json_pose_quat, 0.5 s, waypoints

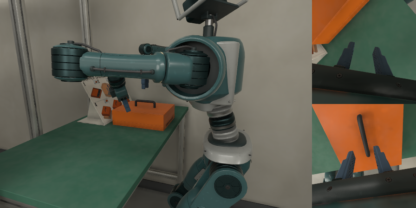R 392 -281 212, 2 1 -100, 0 -100 -1, 40. L 374 -8 161, -5 -47 -88, -58 74 -35, 40. Base. Camera -37 785 389, 31 -92 -24, -95 -32 0
{"right": {"position": [0.392, -0.281, 0.212], "rotation": [0.005, -1.000, -0.001, -0.008], "gripper": 0.040}, "left": {"position": [0.374, -0.008, 0.161], "rotation": [0.097, 0.287, -0.927, 0.221], "gripper": 0.040}, "base": [0.000, 0.000, 0.000]}

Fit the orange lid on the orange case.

{"done": true}
